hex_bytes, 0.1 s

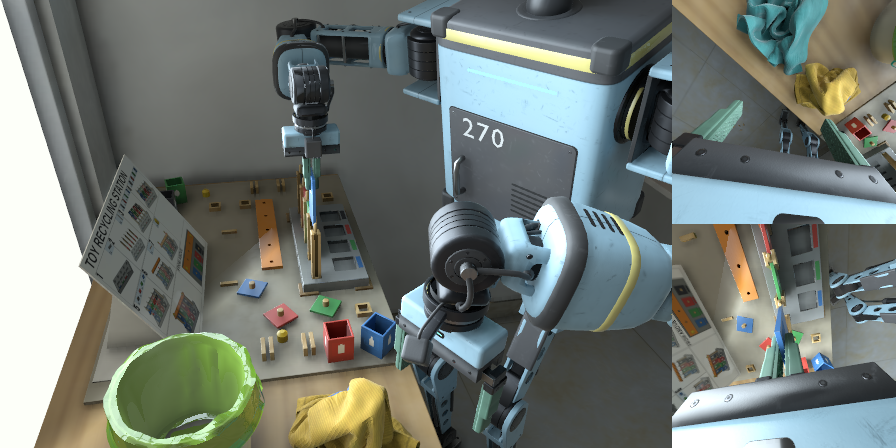R -48 514 972, 0 100 0, 99 0 17, 5. L 129 503 424, 0 100 0, -65 0 76, 110. Base. Camera 771, 0 54 84, 100 -1 0

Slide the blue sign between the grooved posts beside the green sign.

7FE7FD823800800800FF9800800800800800800000800800800
